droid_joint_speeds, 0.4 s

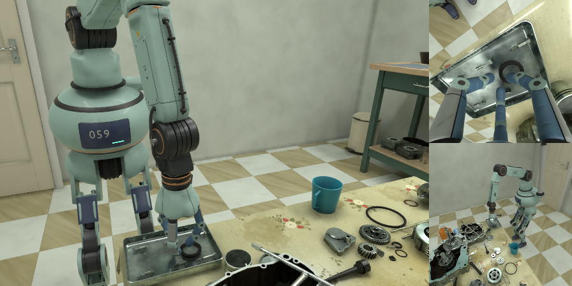R joints -14 59 97 -4 18 -12, 460 122 30, 0 0 -100, 87 50 0, 24, tips 0 -21 146, 17 10 146, -17 10 147. Torso joints 291. Camera 988 -1 474, -87 34 -36, 36 93 0

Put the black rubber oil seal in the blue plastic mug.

[0.00, 0.07, -0.05, -0.01, -0.02, 0.01, 0.91, 0.000, 0.006, 0.000, -0.007, -0.005, -0.002, 0.009, -0.005, -0.002, 0.000]
